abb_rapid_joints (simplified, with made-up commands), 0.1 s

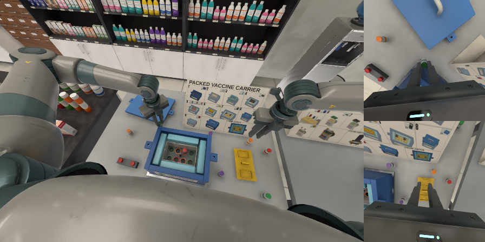R joints 106 56 -123 135 -97 70 -102, 428 -280 178, 0 0 -100, -1 -100 0, 23. L joints 84 46 -105 129 73 -78 -44, 449 199 115, 1 0 -100, 76 -65 0, 21. Torso joints 763. Base. Camera 124 12 694, 52 10 -85, 18 -98 0
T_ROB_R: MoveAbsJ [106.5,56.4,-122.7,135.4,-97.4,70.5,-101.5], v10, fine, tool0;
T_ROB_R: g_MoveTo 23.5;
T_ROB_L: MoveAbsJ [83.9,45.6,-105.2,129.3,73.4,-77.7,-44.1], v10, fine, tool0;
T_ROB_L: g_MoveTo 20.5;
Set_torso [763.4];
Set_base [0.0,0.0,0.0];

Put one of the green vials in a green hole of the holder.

T_ROB_L: MoveAbsJ [92.0,45.8,-100.0,132.8,84.7,-82.7,-44.1], v400, fine, tool0;
T_ROB_L: g_MoveTo 10.7;
Set_base [0.1,0.1,0.0];
